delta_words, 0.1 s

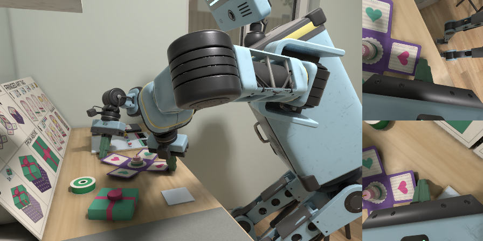R -272 322 814, -13 91 -40, -95 1 32, 0. L -24 322 721, 13 90 40, 95 0 -32, 0. Base. Camera 337, 0 23 97, 100 -1 0

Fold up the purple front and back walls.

R right 6 up 2 near 2 tipaway 0 L left 3 up 1 away 2 tipaway 0 open 1 B500500500
